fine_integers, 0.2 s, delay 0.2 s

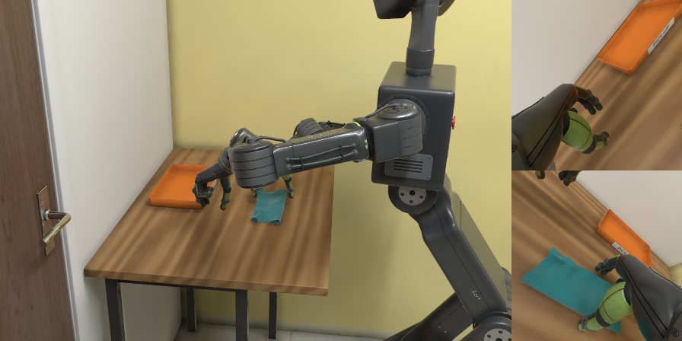R 414 -131 44, 0 0 -100, 99 17 0, 92, tips 15 -7 124, 23 100 126, 6 100 125, -10 40 66, -22 39 60. L 520 86 94, 1 1 -100, -98 19 0, 40, tips 15 -19 124, 24 -74 125, 6 -74 125, -10 -40 66, -22 -39 59. Base. Camera -39 1510 821, 27 -88 -38, -95 -30 0
41429,-13055,4389,20217,24043,84,9174,1524,-686,12394,2341,9988,12566,637,9987,12537,-977,4018,6582,-2155,3881,5955,51998,8601,9362,-19970,24139,38,3991,1501,-1937,12403,2407,-7412,12530,633,-7445,12542,-978,-3999,6607,-2157,-3878,5916,0,0,0

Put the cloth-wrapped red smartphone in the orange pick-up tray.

41538,-13073,3688,20212,24058,84,9177,1530,-676,12397,2338,10008,12561,633,10008,12535,-980,4010,6583,-2106,3969,5896,51985,8504,9356,-19968,24141,33,4010,1510,-1919,12404,2404,-7418,12528,630,-7451,12539,-983,-4000,6594,-2115,-3902,5847,-3,2,-2
